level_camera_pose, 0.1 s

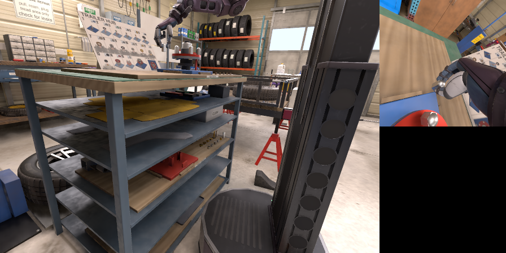R -121 -97 861, -1 100 1, -97 0 -26, 12, tips 12 25 104, 20 49 105, 6 51 105, -8 36 47, -18 35 42. Base. Camera 891, 2 30 95, 100 -5 0
R470476465499600501403500474012t500500500i500500500m500500500r500500500l500500500 B500500500

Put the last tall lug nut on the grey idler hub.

R474473473499600500410500457000t502517494i498492497m499491496
